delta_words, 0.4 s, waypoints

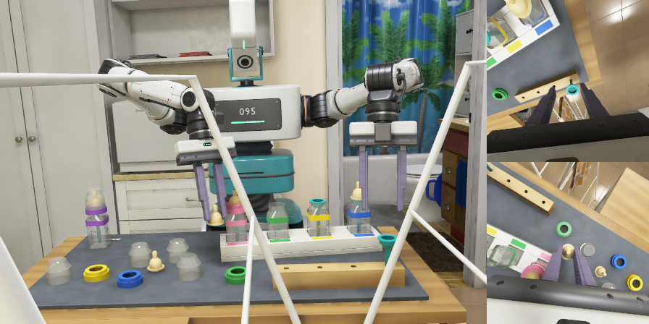R -76 291 963, 12 94 -32, -94 -1 -35, 25. L 267 266 888, -7 96 -26, 96 0 -28, 57. Base. Camera 1285, -1 18 98, 100 5 0

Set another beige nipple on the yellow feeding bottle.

R right 94 up 29 away 51 ccw 10 close 2 L down 13 near 37 tipnear 4 ccw 13 tipleft 1 B500500500
